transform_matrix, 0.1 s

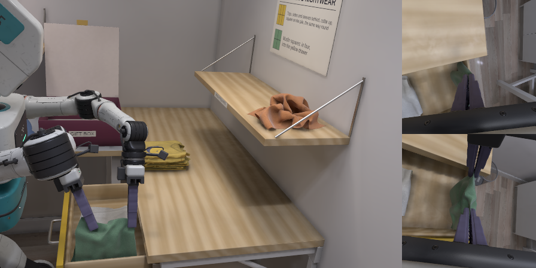R 346 -224 852, 37 -35 -86, -1 -93 37, 3. L 453 -223 850, -4 -37 -93, 0 -93 37, 3. Base. Camera 343 -1171 1504, 27 89 -36, 96 -26 9
right matrix: 0.928 -0.013 0.373 0.346 0.126 -0.930 -0.345 -0.224 0.351 0.367 -0.861 0.852; gripper: 0.003
left matrix: 0.999 -0.004 -0.040 0.453 -0.019 -0.929 -0.369 -0.223 -0.035 0.369 -0.929 0.850; gripper: 0.003
base: 0.000 0.000 0.000

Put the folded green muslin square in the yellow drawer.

right matrix: 0.931 -0.009 0.365 0.346 0.120 -0.936 -0.330 -0.220 0.345 0.351 -0.871 0.832; gripper: 0.002
left matrix: 0.999 -0.008 -0.031 0.453 -0.018 -0.936 -0.352 -0.219 -0.026 0.353 -0.935 0.831; gripper: 0.004
